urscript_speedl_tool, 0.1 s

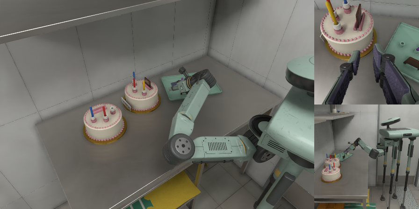R 83 734 957, -54 62 57, 73 0 69, 24. Base. Camera 897, 0 67 75, 100 0 0

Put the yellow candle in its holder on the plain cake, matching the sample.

speedl(in_tool([-0.038, 0.233, 0.009, -0.23, 0.02, 0.22]), a=5)
rq_move(204)
set_base([0.000, 0.000, 0.00])
